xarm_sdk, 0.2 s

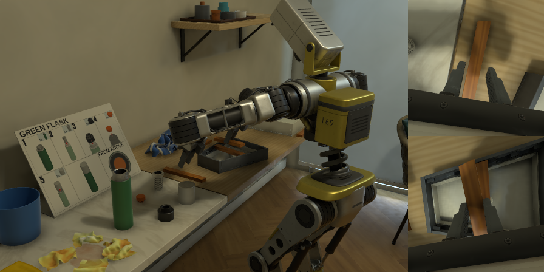R 400 90 882, 39 10 -92, 27 -96 0, 25. L 396 320 840, 39 14 -91, 33 -94 -1, 36. Base. Camera -852 1203 1491, 74 -58 -34, -62 -79 0
right.set_servo_cartesian([399.6, 90.2, 882.0, 179.8, -23.8, 15.6])
right.set_gripper_position(192)
left.set_servo_cartesian([395.8, 319.9, 839.6, -179.7, -24.2, 19.0])
left.set_gripper_position(277)
base.move(0.0, 0.0, 0.0)

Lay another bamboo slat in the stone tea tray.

right.set_servo_cartesian([399.6, 117.9, 870.9, 179.8, -24.2, 9.5])
right.set_gripper_position(0)
